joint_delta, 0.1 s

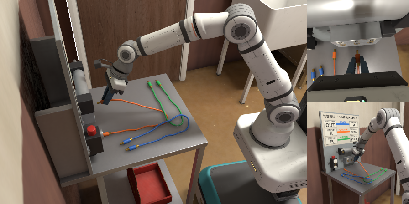R joints 17 30 87 18 39 -37, 715 -159 83, 46 6 -89, 14 -99 0, 13. Torso joints 336. Camera 696 663 840, -15 -71 -69, -98 19 1

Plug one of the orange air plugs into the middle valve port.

R500503497504495496487
